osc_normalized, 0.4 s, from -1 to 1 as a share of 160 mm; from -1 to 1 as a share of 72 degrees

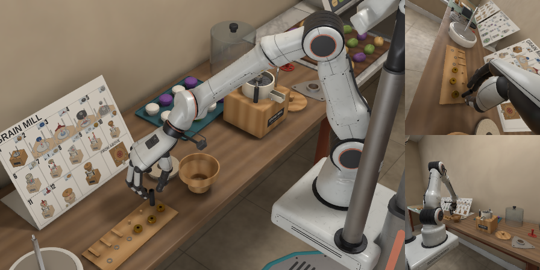R 483 374 70, 0 0 -100, 43 90 0, 24, tips 21 44 176, 33 89 178, 9 89 177, -14 57 94, -30 56 84. Base. Camera -419 1211 1275, 50 -59 -63, -76 -65 1

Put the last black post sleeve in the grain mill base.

[-0.002, -0.001, -0.002, 0.000, 0.000, 0.000, 0.79, -0.001, 0.031, 0.000, 0.000, -0.031, 0.000, 0.000, -0.026, 0.000, 0.000, 0.000, 0.000, 0.000, 0.000, 0.000, 0.000, 0.000, 0.000]
